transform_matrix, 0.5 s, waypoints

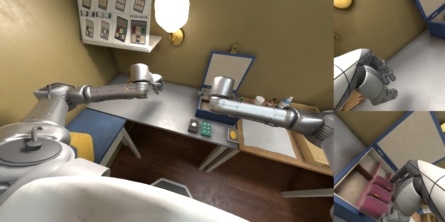R 639 -141 131, 6 -29 -95, 99 -7 8, 57, tips 10 1 134, 17 100 137, 7 49 68, -11 46 60. L 633 222 133, 10 -1 -99, -99 12 -10, 17, tips 16 -34 134, 26 -67 136, 7 -67 135, -11 -43 71. Base. Camera 129 22 604, 60 17 -78, 28 -96 0
right matrix: 0.092 0.994 0.058 0.639 0.953 -0.071 -0.293 -0.141 -0.287 0.083 -0.954 0.131; gripper: 0.057; thumb: 0.010 0.001 0.134; index: 0.017 0.100 0.137; middle: 0.007 0.049 0.068; ring: -0.011 0.046 0.060
left matrix: -0.116 -0.988 0.102 0.633 -0.993 0.115 -0.014 0.222 0.002 -0.103 -0.995 0.133; gripper: 0.017; thumb: 0.016 -0.034 0.134; index: 0.026 -0.067 0.136; middle: 0.007 -0.067 0.135; ring: -0.011 -0.043 0.071
base: 0.000 0.000 0.000

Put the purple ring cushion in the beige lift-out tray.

right matrix: 0.109 0.990 0.086 0.742 0.923 -0.069 -0.378 -0.101 -0.368 0.120 -0.922 0.131; gripper: 0.041; thumb: 0.012 0.042 0.131; index: 0.019 0.062 0.136
left matrix: -0.117 -0.988 0.102 0.633 -0.993 0.116 -0.015 0.223 0.003 -0.103 -0.995 0.134; thumb: 0.016 -0.033 0.134
base: 0.000 0.000 -0.001
